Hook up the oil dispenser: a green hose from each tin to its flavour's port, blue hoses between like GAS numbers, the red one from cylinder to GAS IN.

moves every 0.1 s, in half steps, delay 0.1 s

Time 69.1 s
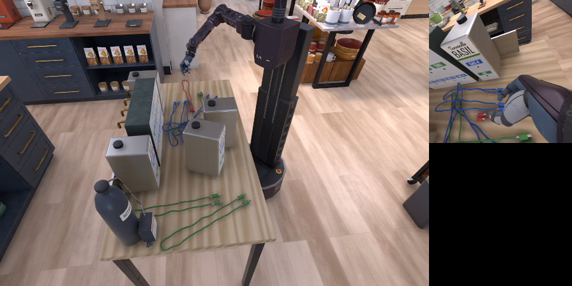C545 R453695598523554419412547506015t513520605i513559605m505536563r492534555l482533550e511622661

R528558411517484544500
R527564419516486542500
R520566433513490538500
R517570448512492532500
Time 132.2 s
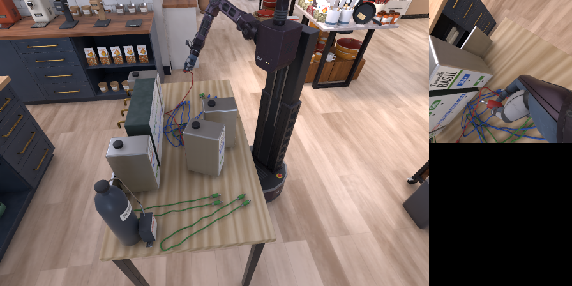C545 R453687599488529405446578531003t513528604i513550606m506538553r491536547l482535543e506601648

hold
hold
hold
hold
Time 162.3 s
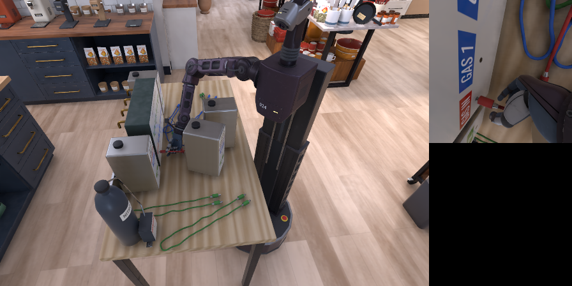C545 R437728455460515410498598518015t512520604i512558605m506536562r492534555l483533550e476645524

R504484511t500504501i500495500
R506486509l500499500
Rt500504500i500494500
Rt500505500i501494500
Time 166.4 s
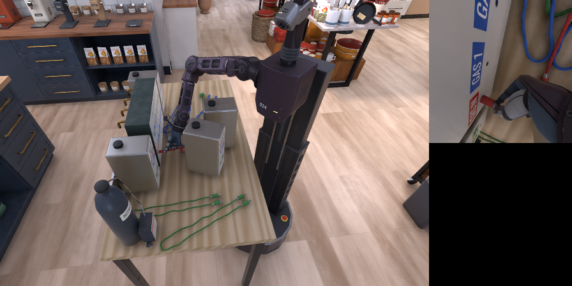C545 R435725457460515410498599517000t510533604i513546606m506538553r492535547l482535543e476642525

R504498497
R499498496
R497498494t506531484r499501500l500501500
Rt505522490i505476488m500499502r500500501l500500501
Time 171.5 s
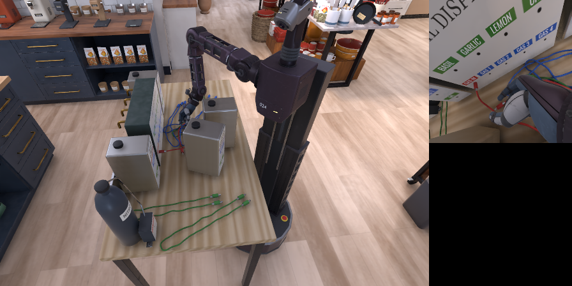C545 R458705486501543410421555525016t513520604i513559605m506537563r492534555l482533551e479610532

R486518480522452549500
R488520480525454546500
R488526480524458542500
R491536483523464536500
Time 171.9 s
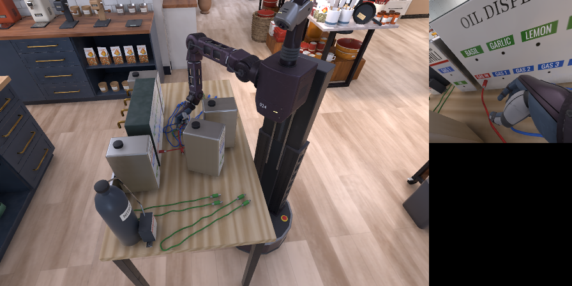C545 R455710483514558419403523499016t513520604i513559605m506537563r492534555l482533551e479617532

R493544485520470531500
R496552489517476525500
R496554491514482520500
R498552492510488512500
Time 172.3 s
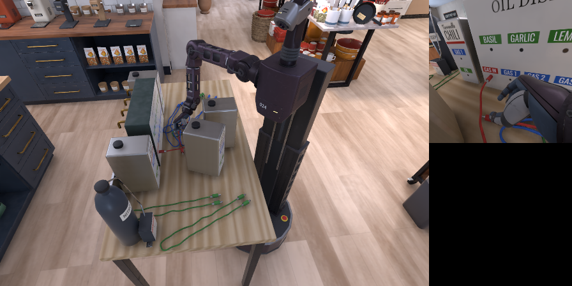C545 R453719481516572432402502479016t513520604i513559605m506537563r492534555l482533551e478625532

R499548496505494507500
R500544498503498504500
R502534500
R502524498
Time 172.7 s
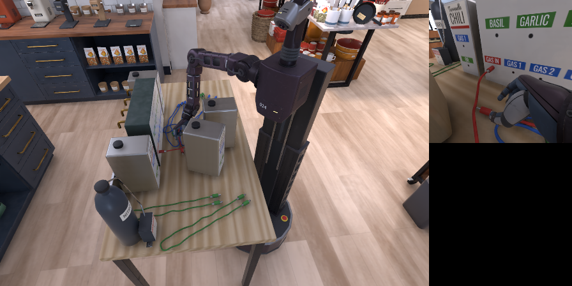C545 R453729480515575436404497473016t513520604i513559605m506537563r492534555l482533551e479635531

R502512498
hold
hold
hold
hold
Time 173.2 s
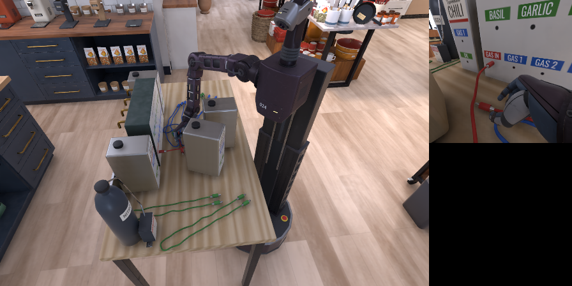C545 R453732480515576436404497473016t513520604i513559605m506537563r492534555l482533551e479638530

R502498500
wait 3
R500504488500498500500
R500510478
R501518465500498500500
R503524461500498500500
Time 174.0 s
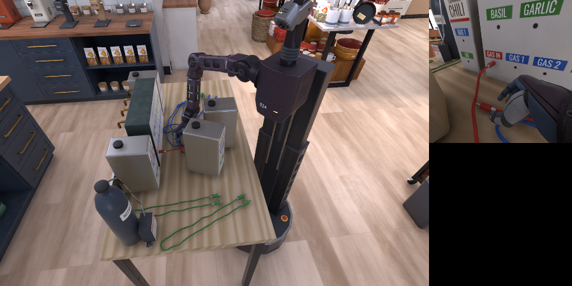C545 R453733478516576436404497472016t513520604i513559605m506537563r492534555l482533551e479640530

R502526469
R501526482
R501522494
R502516498
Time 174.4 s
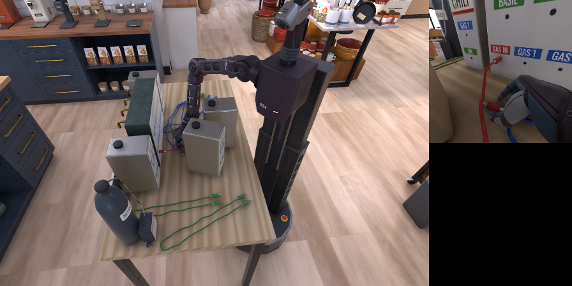C545 R453738473517575437404497471016t513520604i513559605m506537563r492534555l482533551e480646528

hold
hold
Rl501500499
Rt498504500i500496500
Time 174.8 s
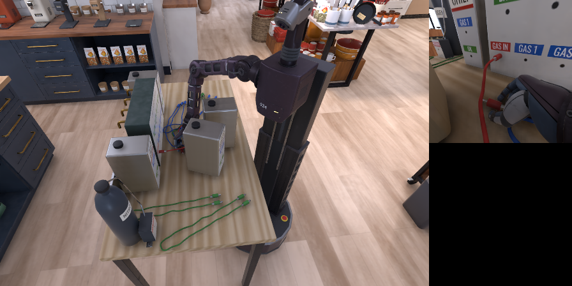C545 R453740473516575436404497471015t514520604i513559605m506537563r492534555l482533551e480648528

hold
hold
Rt498504500i500496500
Rt498504500i500496500
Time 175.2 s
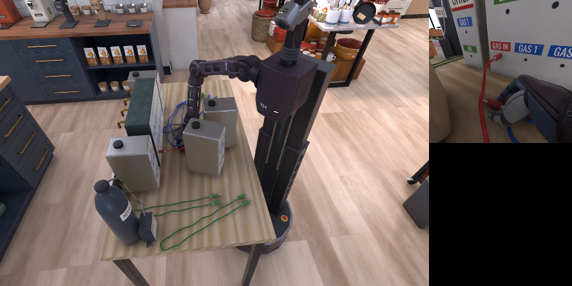C545 R453740473517575437404497471012t515522604i513555605m506537563r492534555l483533550e480648528

Rt498504500i500496500
Rt497505500i500496500
Rt497505500i500495500
R502504498t498506500
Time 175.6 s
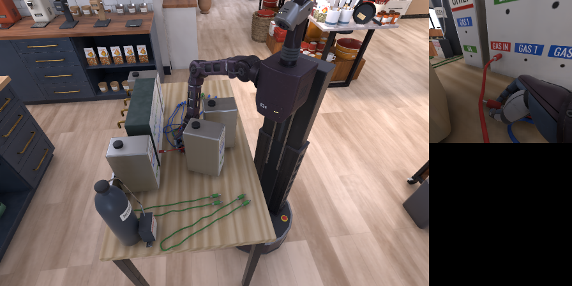C545 R453740473517575436404497471008t515524605i513552605m506537563r492534555l483533550e480648528

Rt498508498i501493498
Rt499521493i503481493m500500498r500500498l500500499
Rt501531486i506471485m500500497l500500498
R502500498t502533484i507469483r500500497
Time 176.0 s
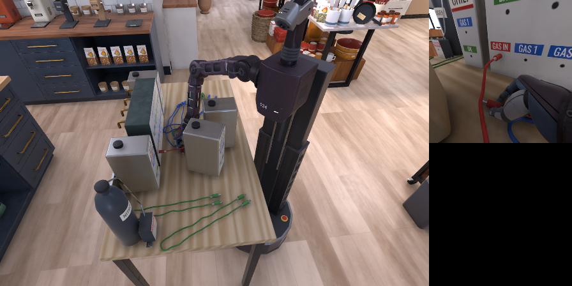C545 R453740473516575436404497472005t515526605i513550606m506537562r492534555l483533550e480648527

R502494498m500500497l500500498
R502480498m500500497r500500498l500500498
R502460498t500525490i505476489r500500498
R504448499t499517494i503484494m500500497r500500498l501500498
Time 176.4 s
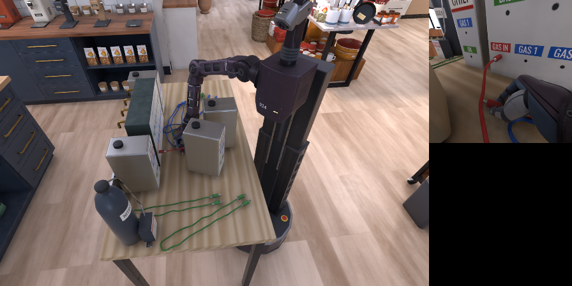C545 R453739472517575436404497472003t515528605i513549606m506537558r492534552l482533547e480646528

R504448497r500500498
R502462498t500520493i504481492m500500498r500500498l500501498
R500480498t500518494i503482493m500500498r500500498l500500498
Rt500517495i503483494m500500498l500500498
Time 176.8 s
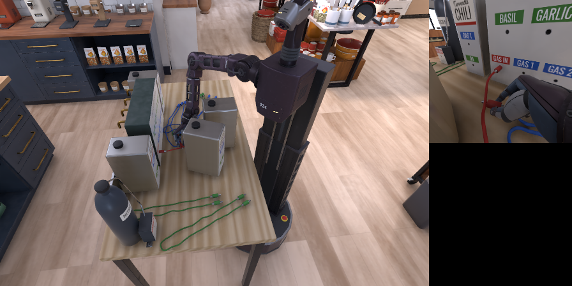C545 R453729473516576437404497472004t514528605i513550606m506537556r492534550l483533545e479637530

Rt500517494m500500498r499501499l500501499
Rm500501498
hold
hold
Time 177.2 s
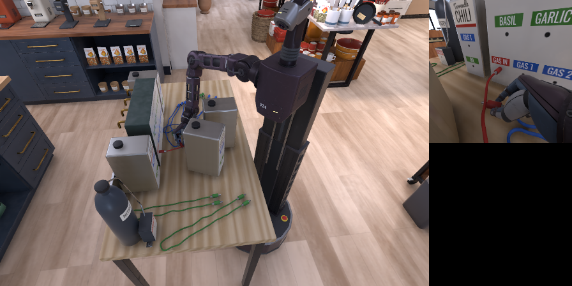C545 R453729473516576437404497472004t513527605i514550606m506538553r492534548l482534543e478637530

Ri502482493r500501499l500501499
hold
hold
hold
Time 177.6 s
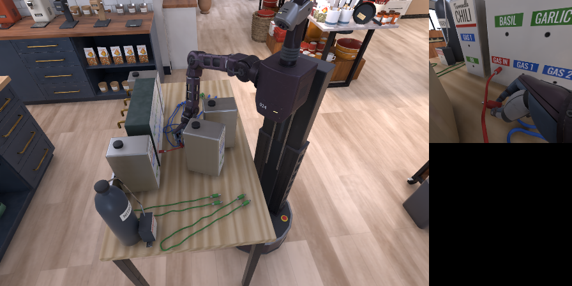C545 R453729473517575437404497472004t513527605i513550606m506538553r491535547l482535543e479637530

hold
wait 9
R500500502
R498502511
R496502519
